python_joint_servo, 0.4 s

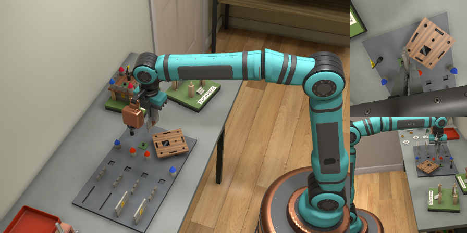R joints 3 8 89 0 83 -70, 744 -33 155, 0 1 -100, -92 40 0, 5. Camera 491 995 1214, 11 -69 -71, -99 -12 -4
arm.servo_j([0.051, 0.144, 1.545, 0.007, 1.445, -1.214])
arm.gripper.move(0.005)

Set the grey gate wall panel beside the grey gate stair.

arm.servo_j([0.226, 0.083, 1.589, 0.007, 1.465, -1.353])
arm.gripper.move(0.000)
